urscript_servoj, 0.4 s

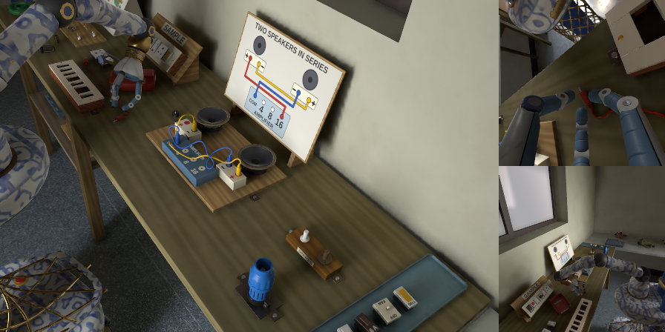R joints -9 62 -9 62 -3 101 -14, 489 -4 45, -68 -21 -70, 67 20 -71, 24, tips 0 -20 146, 17 10 147, -17 10 147. Torso joints 500. Base. Camera -258 -992 850, 64 41 -65, 59 -80 8
servoj([-0.1546, 1.0738, -0.1488, 1.0903, -0.0566, 1.7562, -0.2449])
rq_move(212)
set_thumb([0.000, -0.020, 0.146])
set_index([0.017, 0.010, 0.147])
set_middle([-0.017, 0.010, 0.147])
set_torso([0.500])
set_base([0.000, 0.000, 0.0000])

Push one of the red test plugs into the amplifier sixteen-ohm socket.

servoj([-0.1419, 1.0757, -0.1524, 1.1473, -0.0641, 1.6980, -0.2550])
set_thumb([0.000, -0.020, 0.147])
set_middle([-0.018, 0.010, 0.147])
